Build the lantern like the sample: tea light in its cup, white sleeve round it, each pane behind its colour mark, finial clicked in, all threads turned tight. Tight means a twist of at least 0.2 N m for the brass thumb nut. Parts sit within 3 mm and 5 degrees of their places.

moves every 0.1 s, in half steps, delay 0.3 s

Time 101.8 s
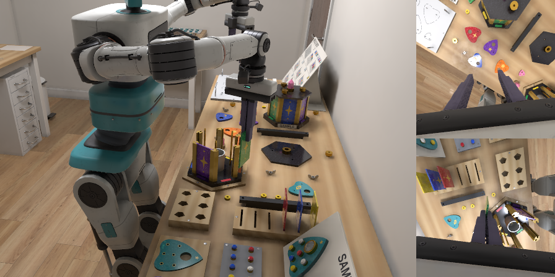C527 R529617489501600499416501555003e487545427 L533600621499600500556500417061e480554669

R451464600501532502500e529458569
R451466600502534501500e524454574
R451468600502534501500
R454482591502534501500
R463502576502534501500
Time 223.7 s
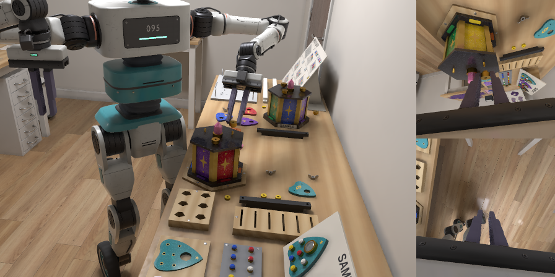C527 R399600476500600500400500496016e335556508 L526626522479570432596501471023e573570635

hold
L500500500
hold
L502502499
L502506499e501496497
L500510500e501496497
L500510500
L500512500
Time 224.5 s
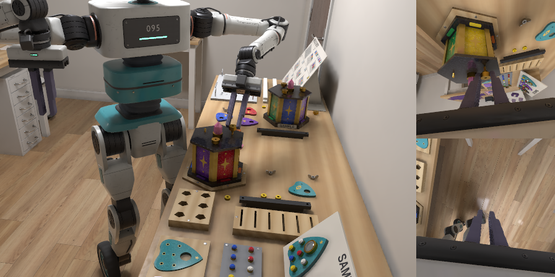C527 R399600476500600500400500496016e335556508 L525629522479571432596501471023e573570634

L500510500
L500500500
hold
hold
hold
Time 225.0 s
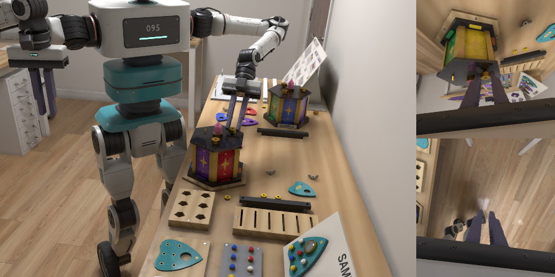C527 R399600476500600500400500496016e335556508 L525631522479570432596501471023e573571634

hold
hold
L500500500500500500513
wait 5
L502504499520492494500
L503506498541484490500
L502508496561476487500
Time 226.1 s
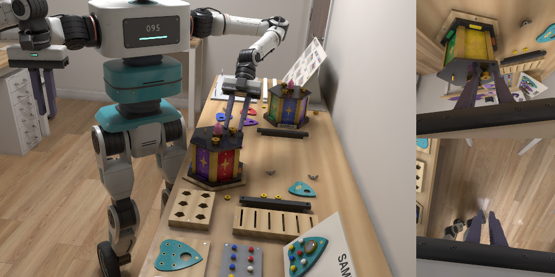C527 R399600476500600500400500496016e335556508 L525631522479570432596501471036e573571634

L503506501575470487500
L499500503571474488500
Re502500499 L496498505555476493500e466468381
L499500506535468499500
L500500504520456501500
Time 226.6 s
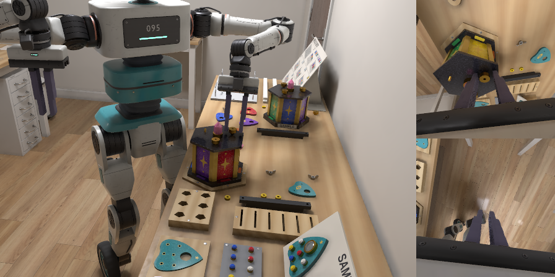C527 R399600476500600500400500496016e335556508 L526632522496596471600501491036e571565599

L501500502511434502500
L500500500507414500500
L500500500506406501500
L500500500504402502500e497492495
Re500500500 L500500500501400502500
